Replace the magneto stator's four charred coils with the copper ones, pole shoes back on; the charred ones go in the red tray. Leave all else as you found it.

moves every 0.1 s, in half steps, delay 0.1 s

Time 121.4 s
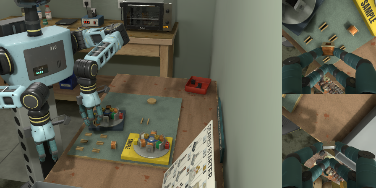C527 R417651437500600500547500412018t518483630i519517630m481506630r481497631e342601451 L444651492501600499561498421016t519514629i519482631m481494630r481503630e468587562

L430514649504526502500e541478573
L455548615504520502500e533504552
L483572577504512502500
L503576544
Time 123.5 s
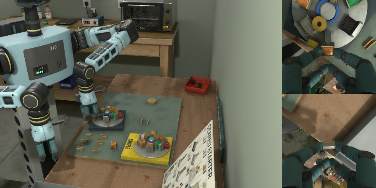C527 R417651437500600500547500412018t518483630i519517630m481506630r481497631e342600451 L438665519500600505547504412016t519514629i519482631m481494630r481503630e479587577

Rt501529485i499456465 L513500509
Ri499456465 L513500509
Ri499456465 L513500509
Ri499456465 L513500509
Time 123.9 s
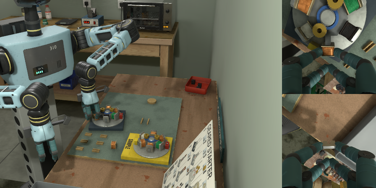C527 R417651437500600500547500412018t518483630i519517630m481506630r481497631e342600451 L440665520500600505547504412016t519514629i519482631m481494630r481503630e480587579

Ri499456465 L513500509
Ri499456465 L513500509
Ri499456465 L513500509
Ri499456465 L511500509
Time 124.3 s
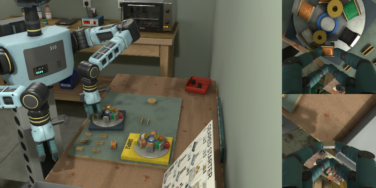C527 R417651437500600500547500412018t519483630i519517630m481506630r481497631e342601451 L442665521500600505547504412016t519514629i519482631m481494630r481503630e480587581

Ri499456465 L511500509
Ri499456465 L509500507
Ri499456465
Ri499456465
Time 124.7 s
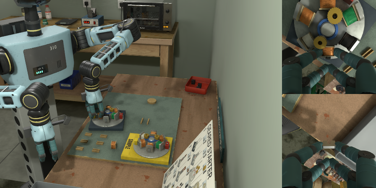C527 R417651437500600500547500412018t519483630i519517630m481506630r481497631e342600451 L444665522500600505547504412016t519514629i519482631m481494630r481503630e481587582

Ri499456465
Ri499456465 Lt500473485
Ri499456465
Ri499456465 Lt500475487i500542471m500537469r500462467
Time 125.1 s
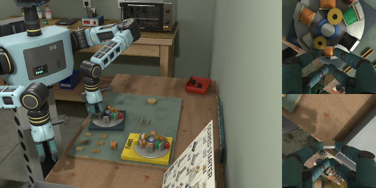C527 R417651437500600500547500412018t519483630i519517630m481506630r481497631e342600451 L444665522500600505547504412016t519514629i519482631m481494630r481503630e481587582

Ri499456465 L500500502t500488495i500522490m500519489r500480488
Ri499456465 L498498500t500501500i500499500m500499500r500501500
Ri499456465 L496498500t500503500i500497500m500497500r500503500
R500498504i499456465 Lt500504500i500496500m500496500r500505500
R503498518i499456465 L496498502t500508501i500493500m500487500r500515500
R508498538i499456465 L496498504t500509501i500493500m500487500r500516500
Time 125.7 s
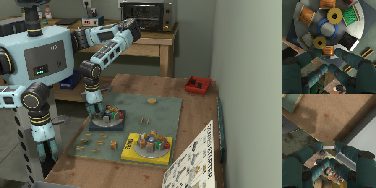C527 R418651437500600500548500412018t519483630i519517630m481506630r481497631e342600451 L444665522500600505547504412022t518517630i519479631m481491631r481506631e481587582

R519498573i499456465 L494482504t500504501i500497500
R527498606i499456465 L494462502t500500501i500503500
R535498636502500500500i499456465 L505440514498494500500
R540498652i499456465 L522428531498486500500i500503500m500498500r500502500
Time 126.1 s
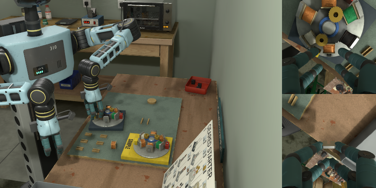C527 R420651447500600499547499412018t519483630i519517630m481506630r481497631e344600451 L443662522500600505547504412033t518524631i519474631m481479631r481521631e481586582

R543498662i499456465 L552436561498474500500
R545498665i499456465e579492515 L582458591498464500500e522488629
R543500668i499456465 L603478611496456500500
R543500668i499456465 L612486623496454500500
